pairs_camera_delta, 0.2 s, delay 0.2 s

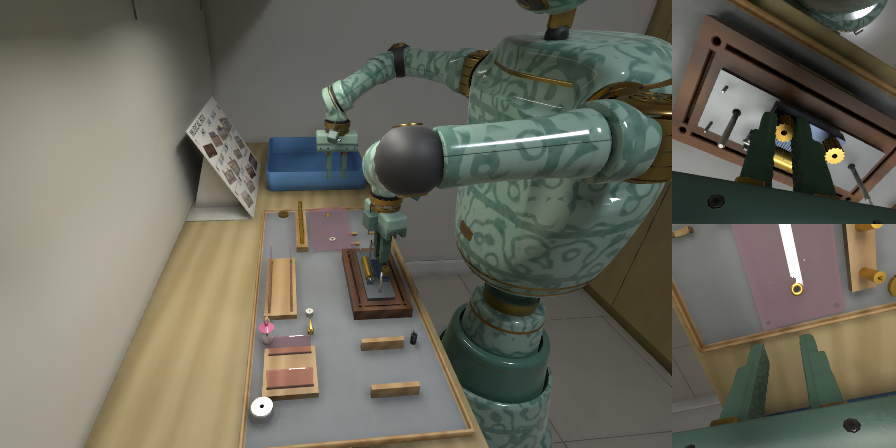R -1 -141 1123, -3 87 49, -99 2 -10, 27. L 102 69 896, -2 87 49, 36 46 -81, 14. Base. Camera 570, 3 -87 -49

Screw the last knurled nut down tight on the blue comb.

R: position x=+0 y=+0 z=+0 | L: position x=+0 y=+1 z=+0 rotation rx=-1.0 ry=+32.5 rz=+18.5 grip=-7 | base forward=+0 left=+0 turn_left=+0.0
